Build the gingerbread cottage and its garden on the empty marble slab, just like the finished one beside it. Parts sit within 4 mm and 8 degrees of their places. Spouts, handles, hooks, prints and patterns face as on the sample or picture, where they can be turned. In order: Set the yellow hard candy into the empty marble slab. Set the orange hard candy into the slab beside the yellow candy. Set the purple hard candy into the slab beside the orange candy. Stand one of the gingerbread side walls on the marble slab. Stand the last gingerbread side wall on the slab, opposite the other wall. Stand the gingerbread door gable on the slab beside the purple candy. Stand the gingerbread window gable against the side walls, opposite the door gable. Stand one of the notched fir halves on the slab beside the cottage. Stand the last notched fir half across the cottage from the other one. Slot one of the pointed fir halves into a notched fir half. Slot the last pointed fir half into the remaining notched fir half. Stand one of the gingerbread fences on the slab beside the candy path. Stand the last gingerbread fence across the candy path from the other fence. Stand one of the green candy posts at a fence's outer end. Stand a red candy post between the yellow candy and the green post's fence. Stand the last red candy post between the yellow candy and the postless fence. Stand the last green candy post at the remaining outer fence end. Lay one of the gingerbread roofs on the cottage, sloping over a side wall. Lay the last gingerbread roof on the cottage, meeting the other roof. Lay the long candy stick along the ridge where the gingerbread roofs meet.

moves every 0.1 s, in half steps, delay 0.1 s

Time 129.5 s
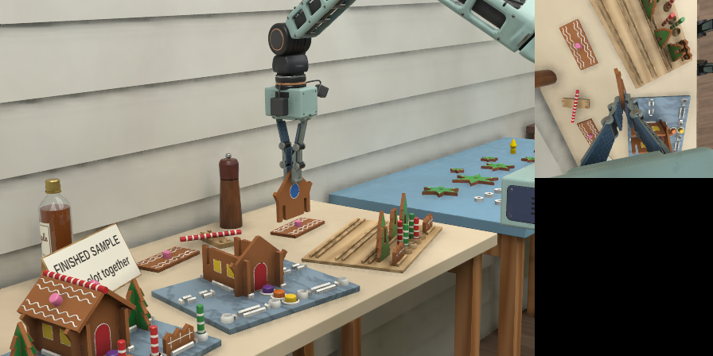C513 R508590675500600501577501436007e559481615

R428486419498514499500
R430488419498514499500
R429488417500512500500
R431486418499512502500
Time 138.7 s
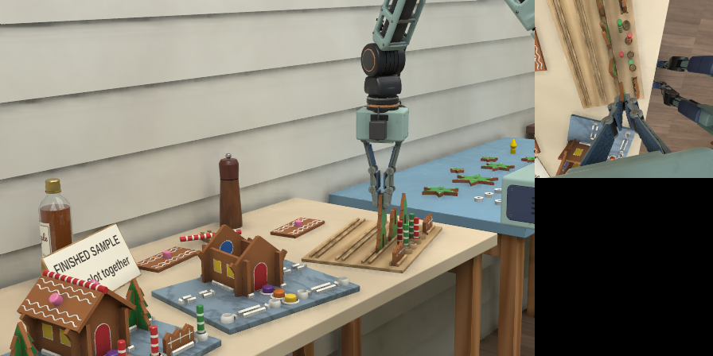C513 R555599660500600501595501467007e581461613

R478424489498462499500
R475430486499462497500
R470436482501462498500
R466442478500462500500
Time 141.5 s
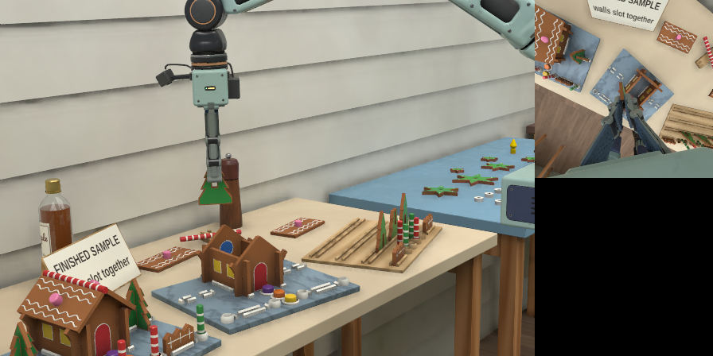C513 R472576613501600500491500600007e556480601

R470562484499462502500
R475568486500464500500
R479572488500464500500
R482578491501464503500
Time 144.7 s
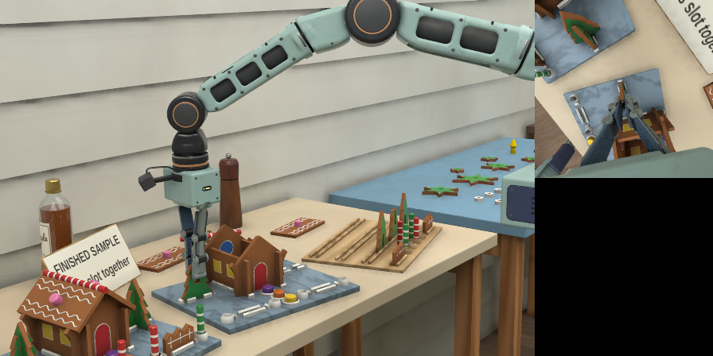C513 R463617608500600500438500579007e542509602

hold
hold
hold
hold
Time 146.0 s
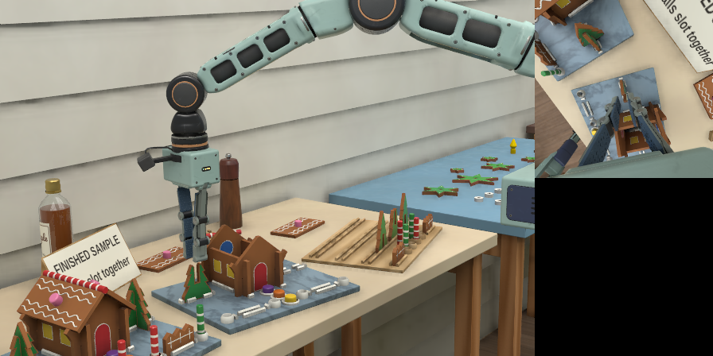C513 R463608607500600500438500579018e543504602

hold
hold
R500500500502500501489
hold
hold
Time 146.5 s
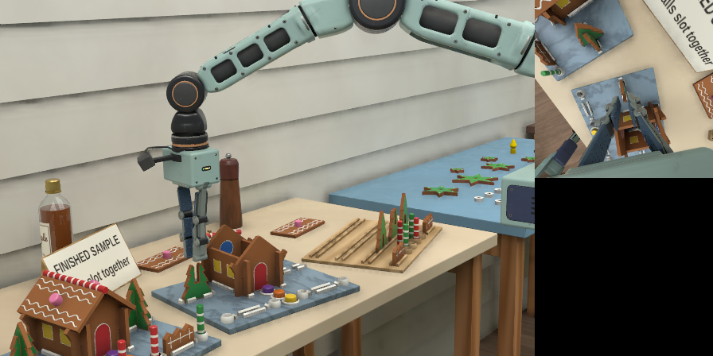C513 R463608608500600501438499579013e543503602

hold
hold
hold
R500506500
R499512502
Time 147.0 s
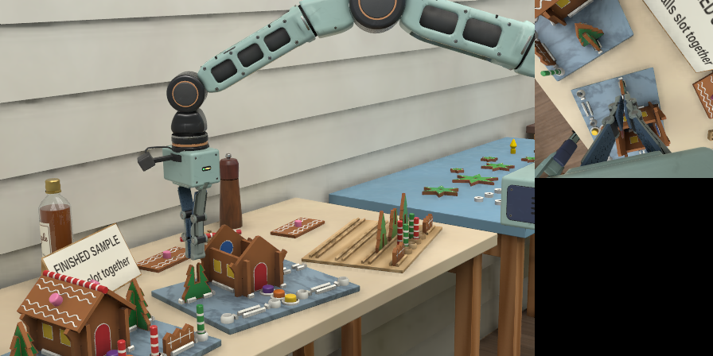C513 R463608608500600501438499579004e544503602

R499516502
R499514502
R502512501
R500510500
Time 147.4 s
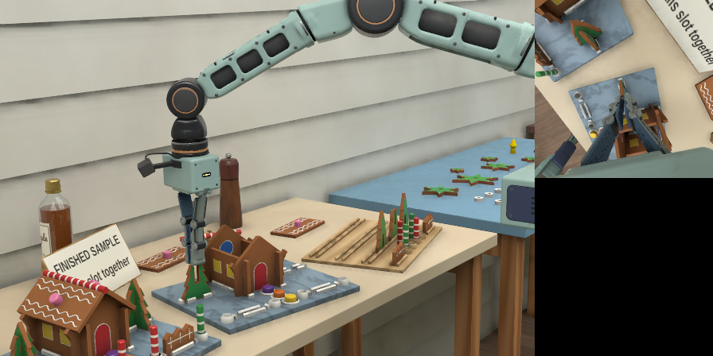C513 R463611608500600501438499579004e543505602

hold
R500506500
hold
hold
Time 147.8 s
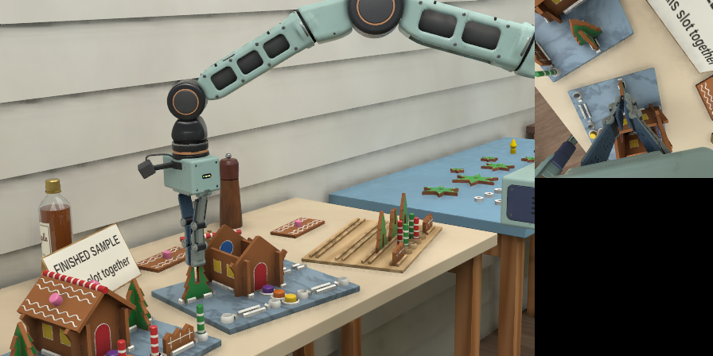C513 R463612608500600501438499579004e543505602

R500494500
R501484498
R500480500
R500486500
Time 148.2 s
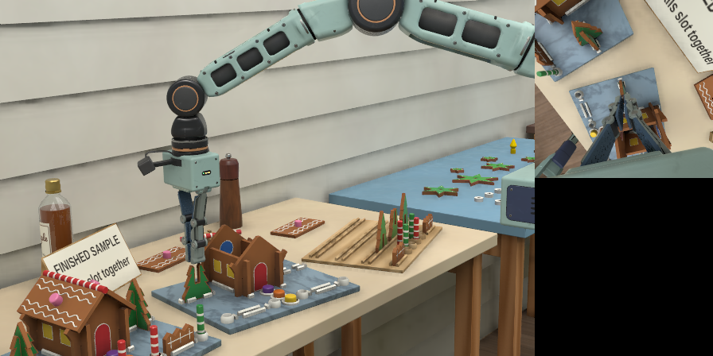C513 R463610608500600501438499579004e543504602

R500492500
hold
hold
hold
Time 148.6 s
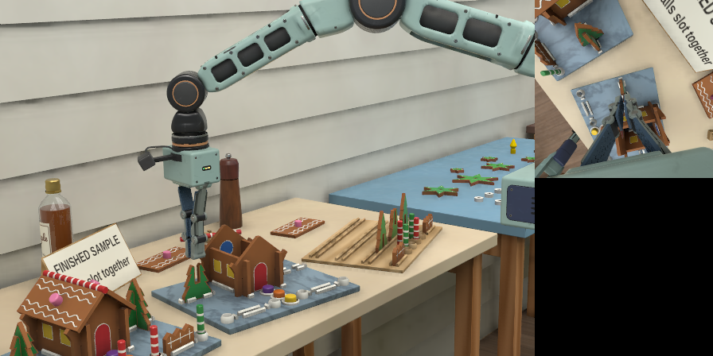C513 R463608608500600501438499579004e544503602

R500484500500500500517
R503464503
R519448518500496500500
R540446535500494500500
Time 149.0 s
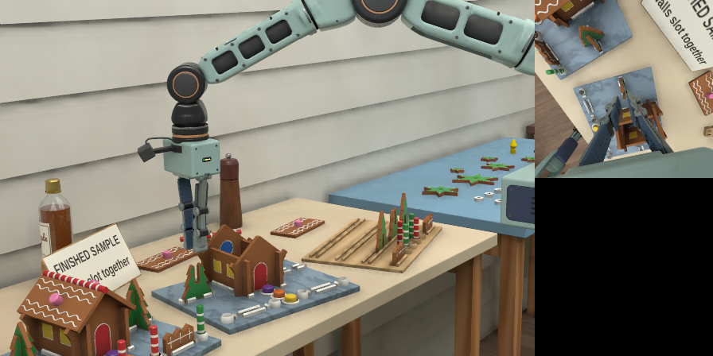C513 R464603608500600501438499578022e544501602

R560464551500492500500
R574484563498490499500
R578498569499490497500
R578498569501490498500
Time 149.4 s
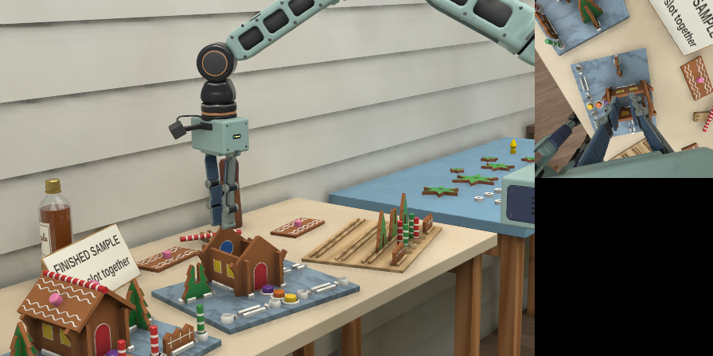C513 R477597620499600500433499574021e553486609

R580498570501490498500
R582498570501490498500
R580498570501488498500
R578498569500488500500
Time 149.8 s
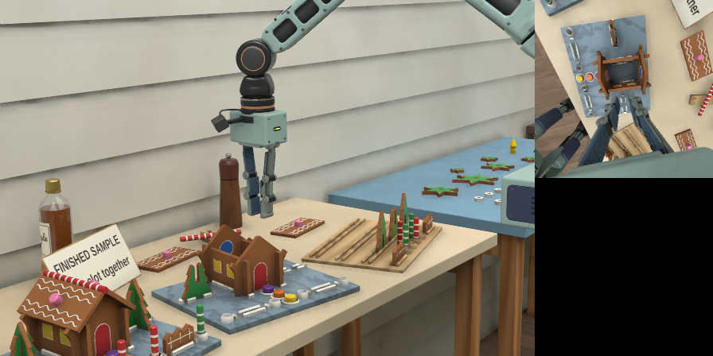C513 R495596636500600501428499569021e564477617

R578498569500490500500
R580498570501490498500
R578498569501490498500
R578498569499490497500
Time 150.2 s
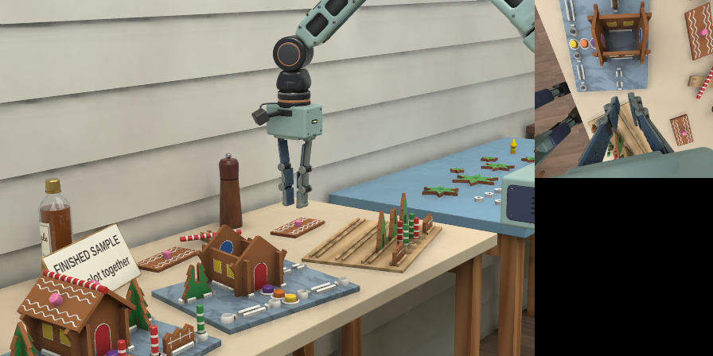C513 R513596650499600501422499563021e574470624

R580498570499490497500
R580498572500490500500
R578498569500490500500
R580500570501490498500
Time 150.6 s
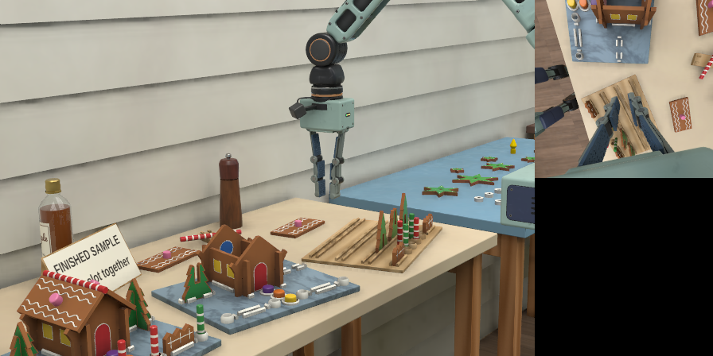C513 R530595666499600500418499557021e585467631

R580500570501490498500
R578498569501490498500
R580498572500490500500
R578498569500490500500
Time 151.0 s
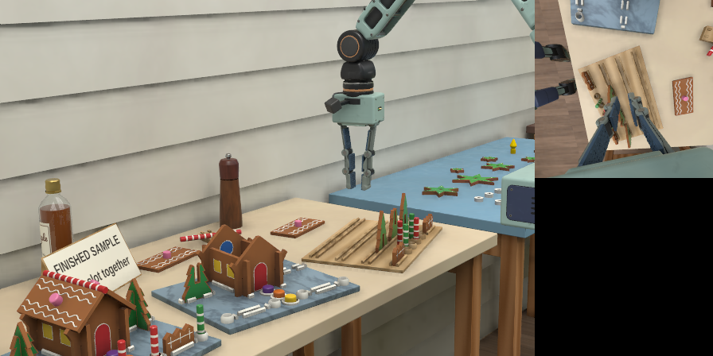C513 R547595681500600500413500550021e595465638

R580502570503490499500
R572510564503490499500
R552526548500494500500
R532540529500496500500
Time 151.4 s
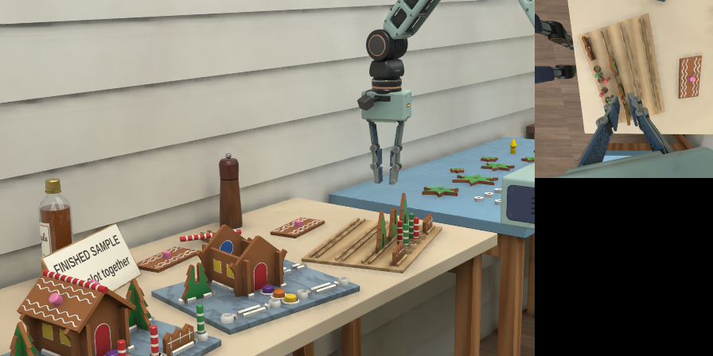C513 R564596695500600501410500543021e604466644

R516536513
R505522504e487510506
R500510500
R498504499
